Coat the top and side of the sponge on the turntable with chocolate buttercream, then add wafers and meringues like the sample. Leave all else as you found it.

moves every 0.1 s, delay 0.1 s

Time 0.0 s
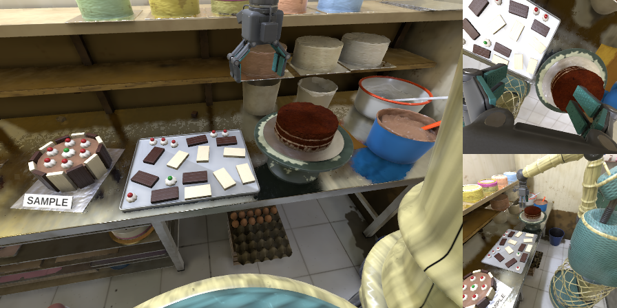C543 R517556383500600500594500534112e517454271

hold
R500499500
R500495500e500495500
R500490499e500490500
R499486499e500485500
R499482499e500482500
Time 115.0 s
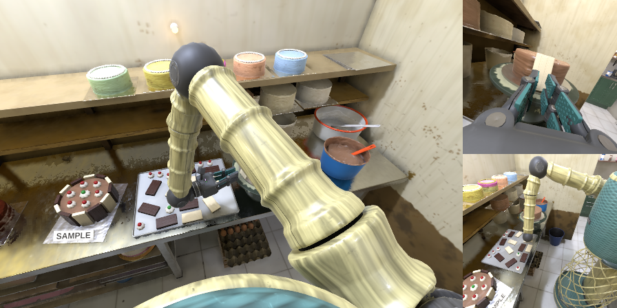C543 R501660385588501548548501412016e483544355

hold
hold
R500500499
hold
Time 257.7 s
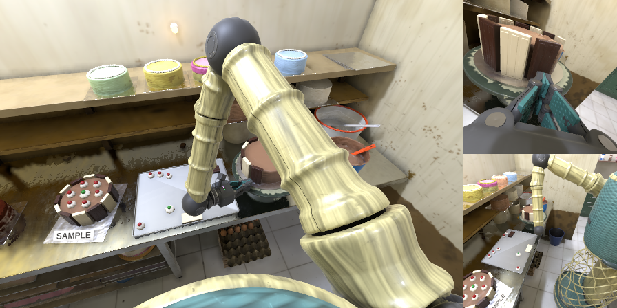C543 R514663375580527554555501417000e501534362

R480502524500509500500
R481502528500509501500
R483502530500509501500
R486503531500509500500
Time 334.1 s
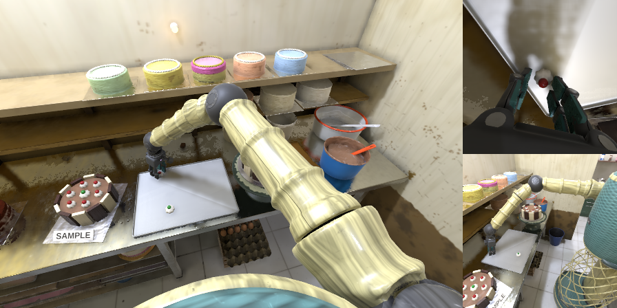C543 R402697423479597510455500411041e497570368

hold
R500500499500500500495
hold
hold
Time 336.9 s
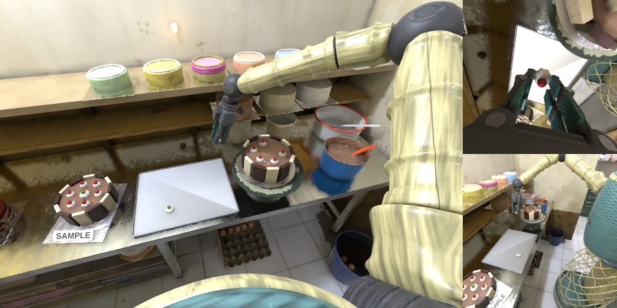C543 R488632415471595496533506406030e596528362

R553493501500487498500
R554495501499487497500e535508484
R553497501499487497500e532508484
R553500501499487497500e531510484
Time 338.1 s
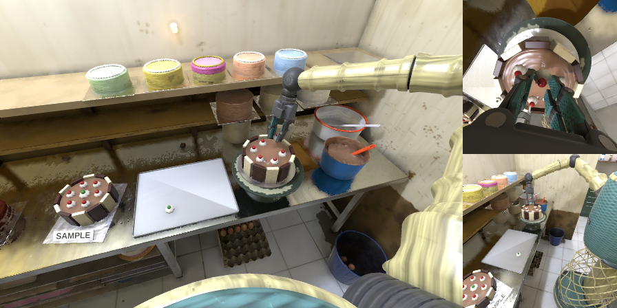C543 R547632418484597485574502433030e635541343

hold
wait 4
R499500499
hold
hold
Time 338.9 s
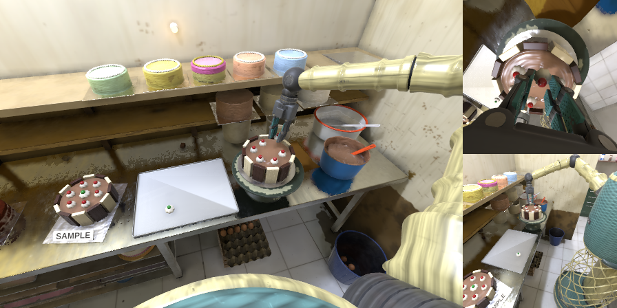C543 R548632418484598485574502433030e635541343

hold
R498508499
R498516499500500499500
R499520500
R499520500500500499500
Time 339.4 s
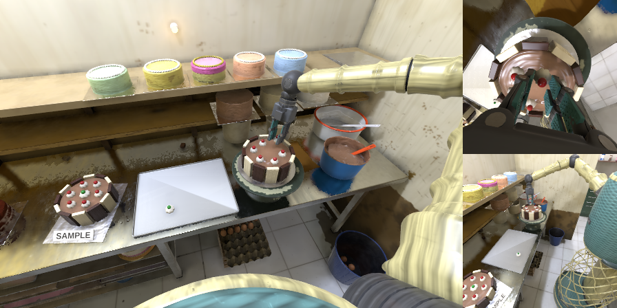C543 R547637418485598485574501433030e634542345

R499516499
R499509499
R499504499
R499501499500500499510
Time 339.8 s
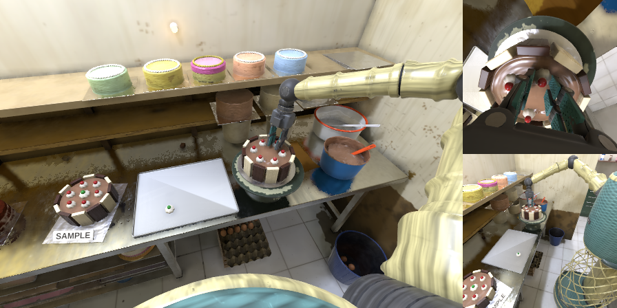C543 R547643418486598484574500433030e633544346

R499499500500500499508
hold
hold
R500498499
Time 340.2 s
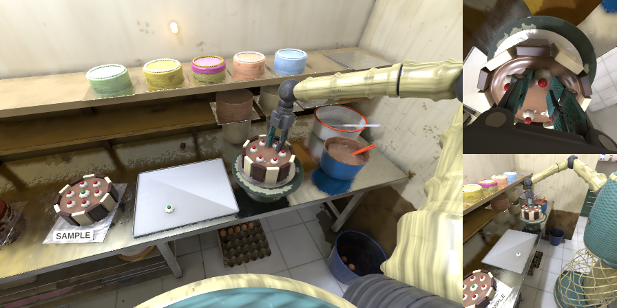C543 R547643418487598484574500433038e632543346

R500492499
R499485499
R494475498
R488470497500500499503
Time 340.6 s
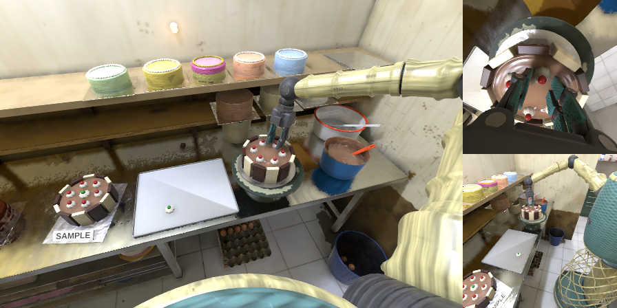C543 R547640418486598485574500433038e633542345

R475476493500501497500
R463488489500501495504
R454495487500501494500
R450499486500502494500
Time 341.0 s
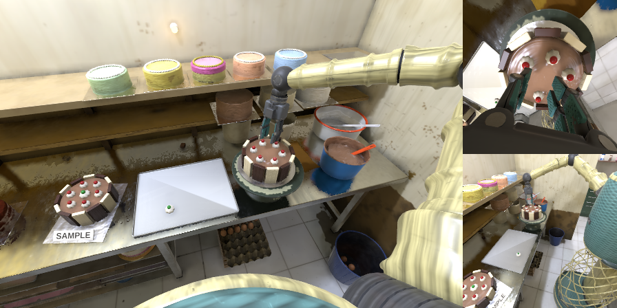C543 R537630415490598485574497432042e627536348

R449502485500502494500
R451504485500502495503e456483519
R451506484500502495500
R451508484501502496500
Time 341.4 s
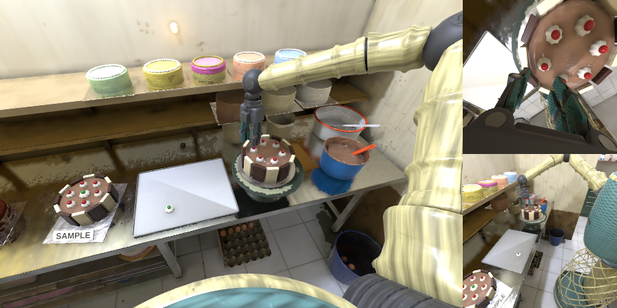C543 R515631409499599485571491430045e609528356

R452510484501501497500
R453512483501501497500
R453515483501502498500
R453517483501502498503
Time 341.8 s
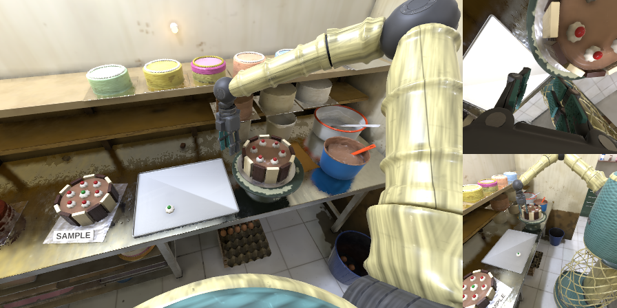C543 R494636401505599486569487429045e588525363

R455520483501502498500e454501511
R455521483502502499504e454503510
R457523482502502500500e457506509
R459525483502502501500e458509508
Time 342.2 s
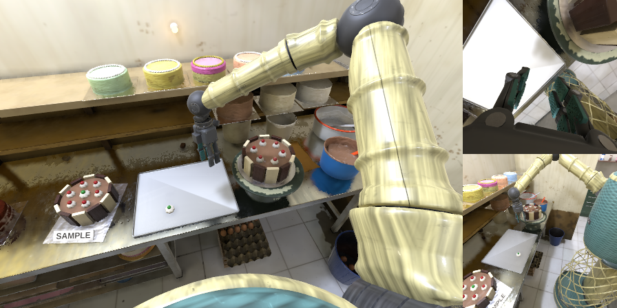C543 R472646393507599488566486426050e563526369

R460528483502502501500e459511507
R461530483503502502500e460511505
R463531483503502502500
R464532482503503502500
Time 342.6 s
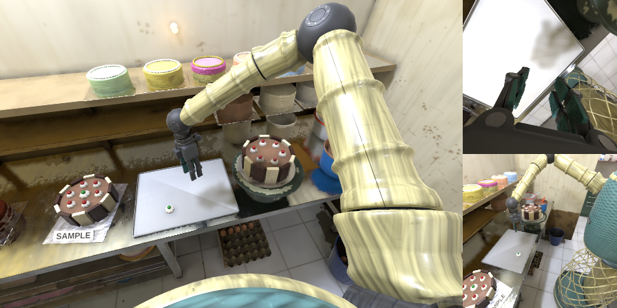C543 R457657386506599490564489424050e548530371

R466534483503503503500
R467537483503502504500
R468538483504502504500
R470537484504502504500e462517498
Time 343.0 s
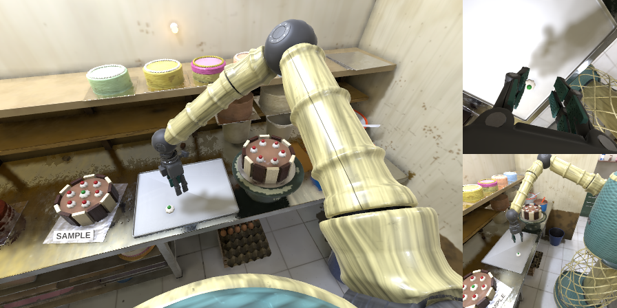C543 R441672378503600494561494421050e531538372

R476531487503502504500e468514497
R483525490503501503500e476512497
R490516494502501502500e485508498
R495508497
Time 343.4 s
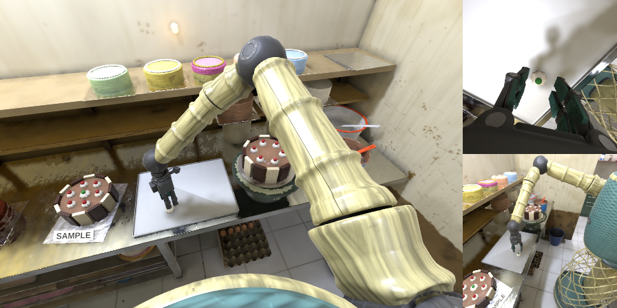C543 R430686372498600498559500419050e517545371

R498502499501500501500
hold
hold
hold
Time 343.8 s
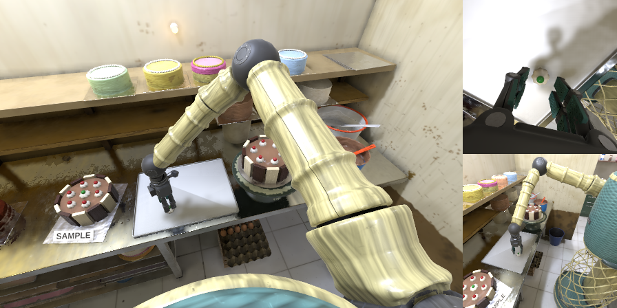C543 R429688371497600499559501419050e515546371

hold
R501500500
R501500501
hold
hold
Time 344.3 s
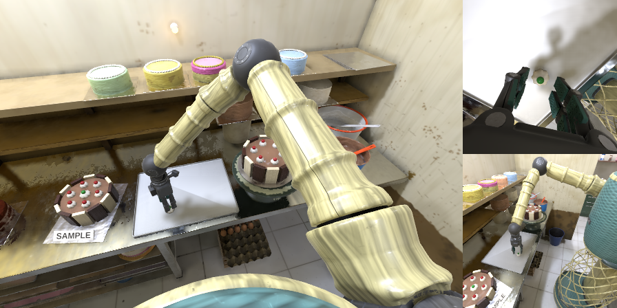C543 R429688371497600499559501419050e515546371

hold
R500508499
R500516499
R500520500
R499518500
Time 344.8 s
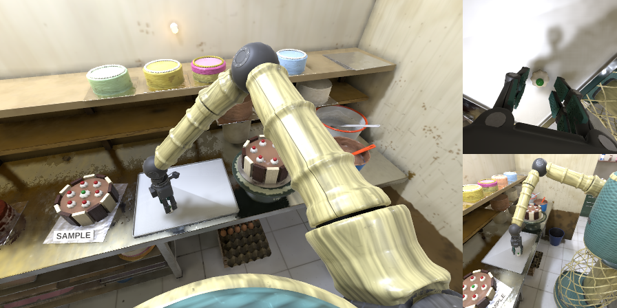C543 R429692371497600499559501419050e514548371

R500514499
R500508499
R500504500
hold
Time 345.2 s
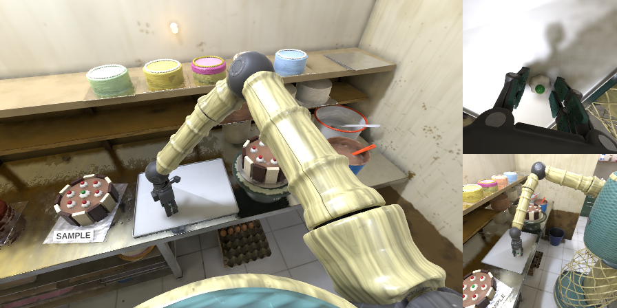C543 R429698371497600499559501419050e512553372

hold
R500499500500500500485
hold
hold
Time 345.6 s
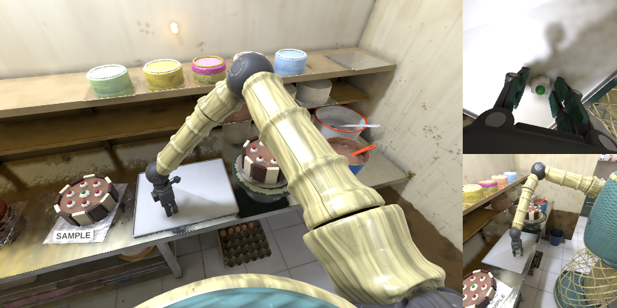C543 R429698371497600499559501419049e512553372

hold
R500499499500500500495
R500492499
R501483500
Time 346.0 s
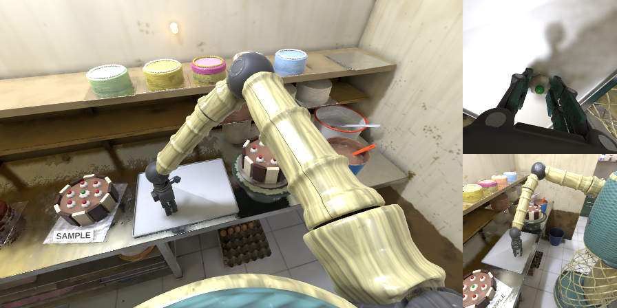C543 R429698371497600499559501419037e512553372

R506468501499502500500
R512457502498504500500e524470499
R521454505496506499500e534470500
R530457507494509499507e544475502
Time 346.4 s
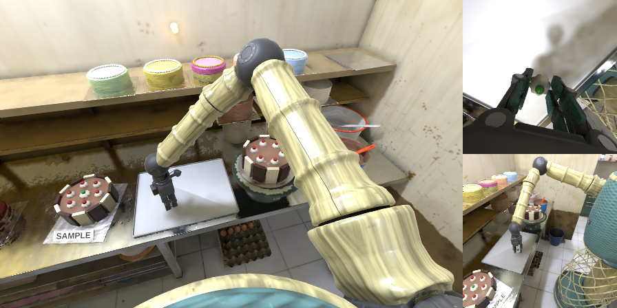C543 R432685371496600499556501417036e519543371

R536459508493510499500
R538460509494511499500
R539462509494512499500
R539463509494512499500
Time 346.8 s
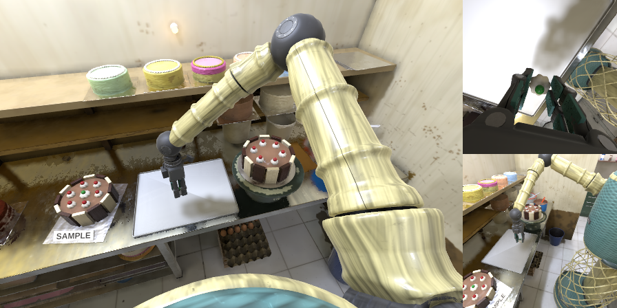C543 R448665375496599490542493409036e545531371

R541465511495513500500
R543467512496513500500e551480488
R545468512497513500500e550482486
R544469513497514499500e550485485
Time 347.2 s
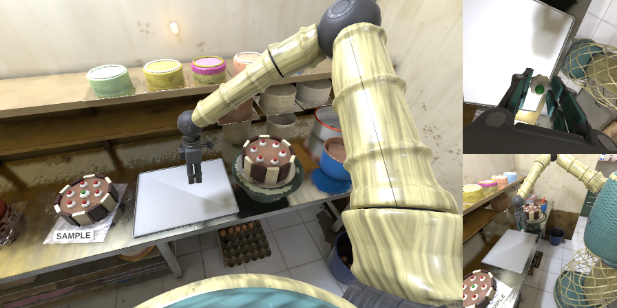C543 R464652380494599485526487404036e563524368

R546473514498514499500e549487483
R547476516499514499500
R548478517500514499500
R549480517501515499500
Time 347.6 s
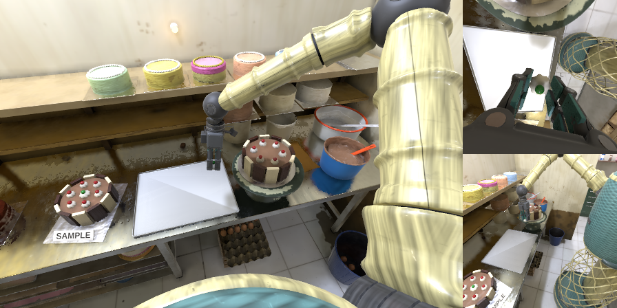C543 R484639386490598484506485401036e585518361

R550484518502515498500
R550488519502515498500e536491478
R550492520503516497500e532492478
R551495521504516496500e529493479
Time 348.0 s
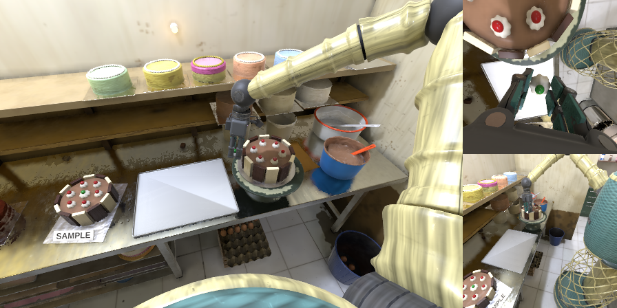C543 R506632394488599489484487402036e604515352

R551498521505515495500
R550501521505515494500
R543504519505513494500
R534505515504511495500
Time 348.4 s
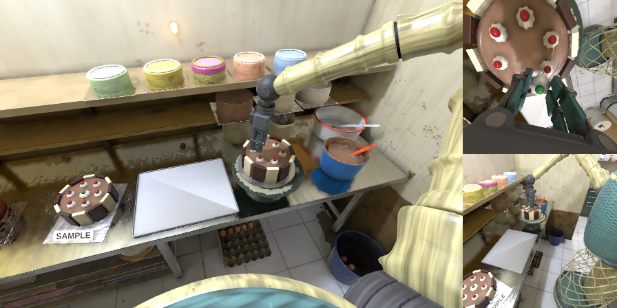C543 R528631404492600497460494408036e616513343

R522504510503507496500
R511502505502504497500
R503500502
R500500501
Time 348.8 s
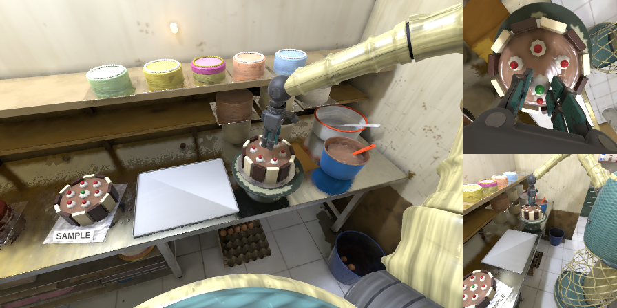C543 R539633409496600502450500413036e618512341

R500500500
hold
hold
hold
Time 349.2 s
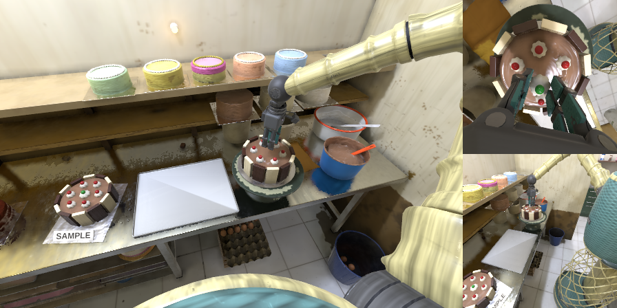C543 R539633409497600503450501414036e618512341

hold
hold
R499499499
R498499499
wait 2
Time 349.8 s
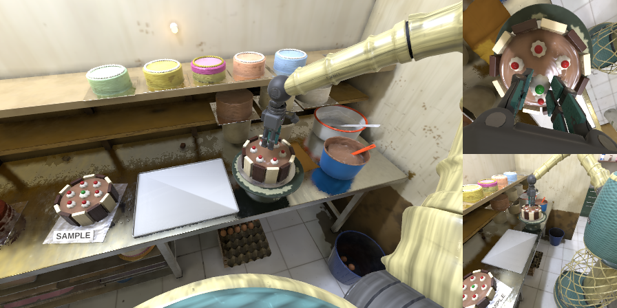C543 R539633409497600503450501414036e618512341

hold
hold
R500508499
R500517499500500501500
R500521500501500502500
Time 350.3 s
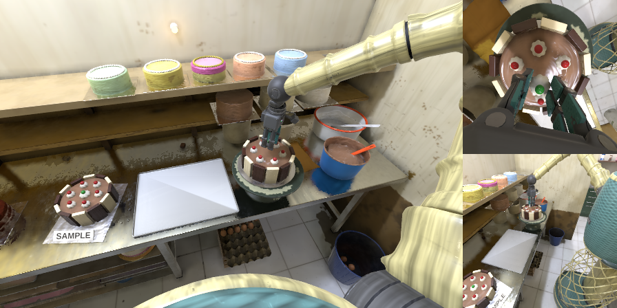C543 R539634409497600503450501414036e617512342

R501520500
R501515499501500501500
R500510499e498502503
R499504499
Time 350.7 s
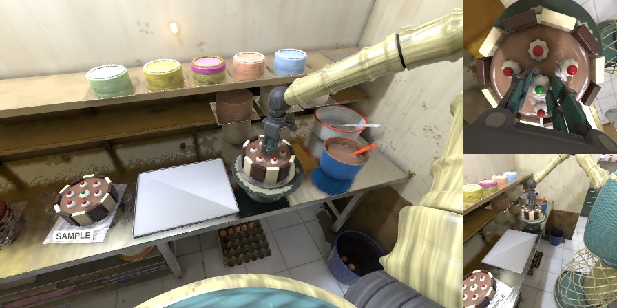C543 R539643409495600504450501414036e617516344

R499500499500500500510
hold
hold
hold
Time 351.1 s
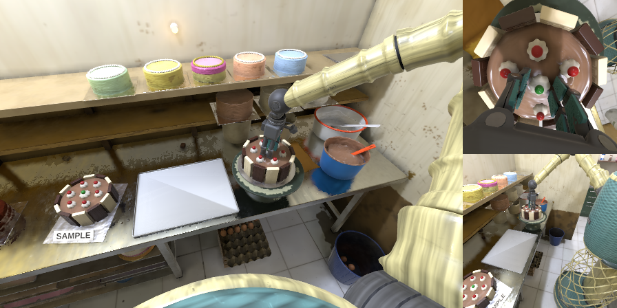C543 R539644408495600504450501414046e617516344

hold
hold
R499486500
R497473498500500500503
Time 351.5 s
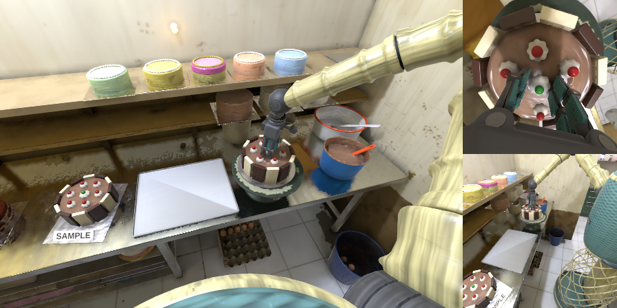C543 R539644408495600504450501414046e617516344

R490468490
R482470481500499500507
R472478472
R465487465499500499505
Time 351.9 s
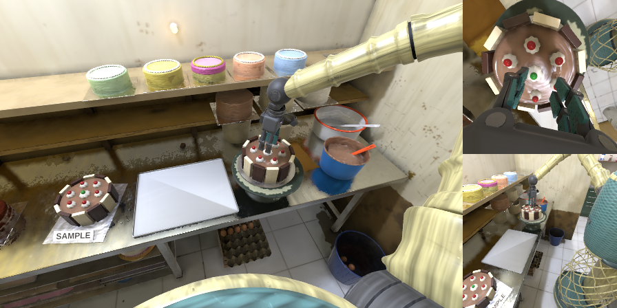C543 R535632404494600504450501413055e618510339

R462491463499500499500e474477500
R461491462499499499506
R461491461
R462491461500499500506
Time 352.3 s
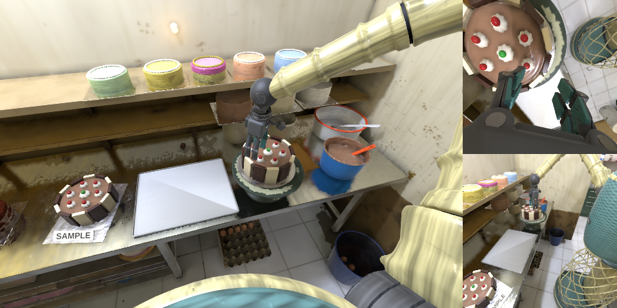C543 R519627388496600503451501413066e608501339

R462491462
R462491462499500500506
R462491463
R464492464499499500503
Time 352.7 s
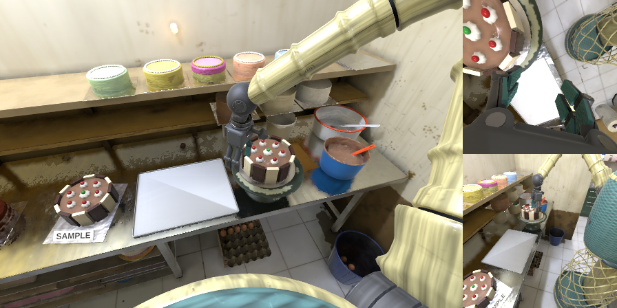C543 R503623371497600503451501413077e594492338

R471494471e473487498
R479495479e481491498
R489497489e492497499
Re499501501
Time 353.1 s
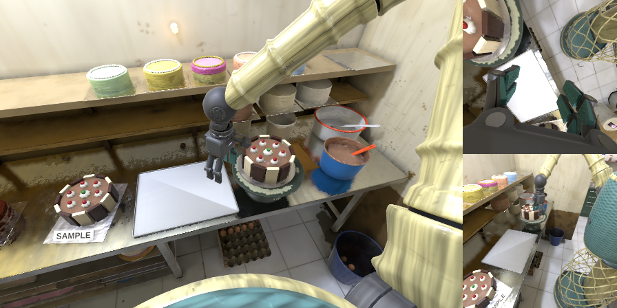C543 R491620358497600503452501412080e582486337

hold
hold
hold
hold
